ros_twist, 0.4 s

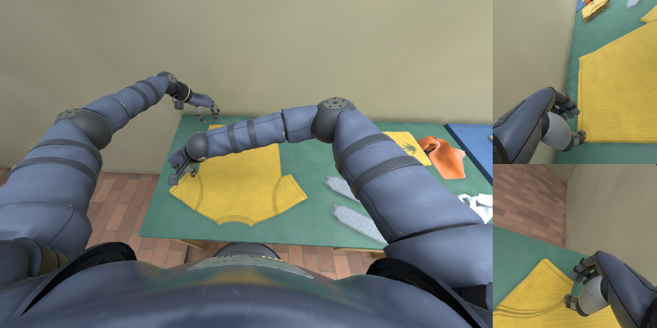R 398 235 893, -1 0 -100, 39 92 0, 30, tips 15 24 124, 21 69 125, 4 69 125, -12 69 121, -28 72 109. L 681 203 890, 1 -3 -100, -39 92 -4, 30, tips 15 -24 124, 21 -69 125, 4 -70 125, -13 -70 122, -28 -72 109. Base. Head 3 58. Camera 119 4 1421, 53 3 -85, 5 -100 0

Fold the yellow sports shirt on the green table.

right_twist: {linear: {x: -0.063, y: 0.152, z: -0.011}, angular: {x: 0.02, y: -0.02, z: 0.18}}
right_gripper: {position: 0.030}
right_thumb: {thumb_x: 0.000, thumb_y: 0.000, thumb_z: 0.000}
right_index: {index_x: 0.000, index_y: 0.000, index_z: 0.000}
right_middle: {middle_x: 0.000, middle_y: 0.000, middle_z: 0.000}
right_ring: {ring_x: 0.000, ring_y: 0.000, ring_z: 0.000}
right_little: {little_x: 0.000, little_y: 0.000, little_z: 0.000}
left_twist: {linear: {x: 0.008, y: 0.018, z: -0.004}, angular: {x: -0.03, y: 0.00, z: -0.23}}
left_gripper: {position: 0.030}
left_thumb: {thumb_x: 0.000, thumb_y: 0.000, thumb_z: 0.000}
left_index: {index_x: 0.000, index_y: 0.000, index_z: 0.000}
left_middle: {middle_x: 0.000, middle_y: 0.000, middle_z: 0.000}
left_ring: {ring_x: 0.000, ring_y: 0.000, ring_z: 0.000}
left_little: {little_x: 0.000, little_y: 0.000, little_z: 0.000}
cmd_vel: {linear: {x: 0.000, y: 0.000}, angular: {z: 0.000}}
head: {pan: 0.00, tilt: 0.00}
